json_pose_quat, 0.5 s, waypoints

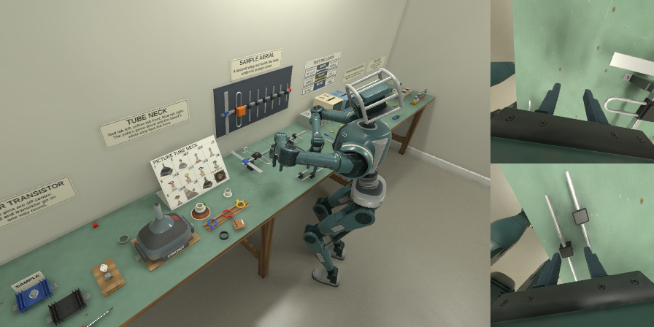R 265 -44 61, 1 -1 -100, 88 -47 1, 44. L 442 118 126, 1 -1 -100, 93 -38 1, 44. Base. Camera 63 1354 1113, 35 -72 -60, -90 -44 1
{"right": {"position": [0.265, -0.044, 0.061], "rotation": [0.005, 0.858, 0.514, 0.000], "gripper": 0.044}, "left": {"position": [0.442, 0.118, 0.126], "rotation": [0.005, 0.830, 0.557, 0.001], "gripper": 0.044}, "base": [0.000, 0.000, 0.000]}

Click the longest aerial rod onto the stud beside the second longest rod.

{"right": {"position": [0.255, -0.041, 0.049], "rotation": [0.003, 0.846, 0.533, 0.001]}, "left": {"position": [0.442, 0.118, 0.125]}}
